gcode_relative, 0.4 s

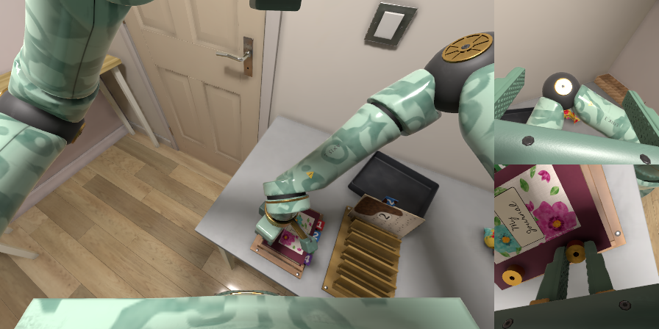R 296 -71 62, 0 0 -100, -75 66 0, 19. L 354 -118 575, 15 -99 -7, -96 -16 23, 110. Base. Head 0 54. Camera 129 -1 595, 59 0 -81, 0 -100 0

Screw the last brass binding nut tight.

T1 G91 G1 X0.3 Y-1.3 Z-0.2 A-0.6 B0.2 C-48.0 S0.1
